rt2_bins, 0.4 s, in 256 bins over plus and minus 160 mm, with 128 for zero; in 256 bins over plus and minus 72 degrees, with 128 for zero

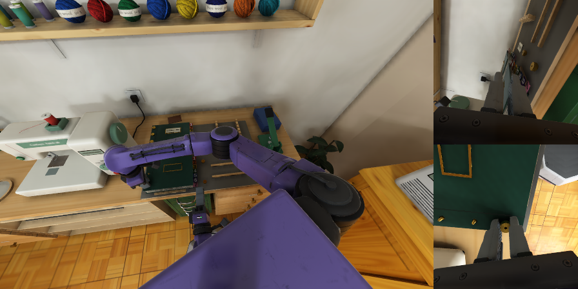R 471 102 824, 0 0 -100, -99 13 0, 16. L 318 -82 828, 91 -41 0, -4 -9 -99, 13. Base. Head -31 54. Camera 113 -38 1425, 50 -31 -81, -52 -85 0

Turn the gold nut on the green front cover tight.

0 128 128 129 128 128 42 231 128 128 128 128 128 128 219 128 128 128 128 128
